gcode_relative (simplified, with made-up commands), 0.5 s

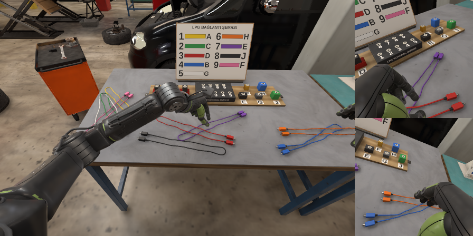R 495 -394 1036, 4 17 -98, 98 -17 1, 96, tips 15 -12 123, 21 106 124, 4 106 125, -13 107 122, -28 104 102. L 540 -9 936, -4 -48 -87, -100 9 0, 8, tips 15 -30 124, 16 -62 124, 6 -44 73, -10 -40 65, -22 -39 59. Base. Head 12 45. Camera 102 15 1377, 69 15 -71, 21 -98 0

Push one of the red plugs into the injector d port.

T2 G91 G1 X25.3 Y-56.0 Z-53.9 A-8.4 B0.9 C-1.4 S11.3
T2 M100 (thumb) -0.8 4.9 1.2
T2 M100 (index) -0.8 -7.2 1.1
T2 M100 (middle) 0.0 0.9 0.2
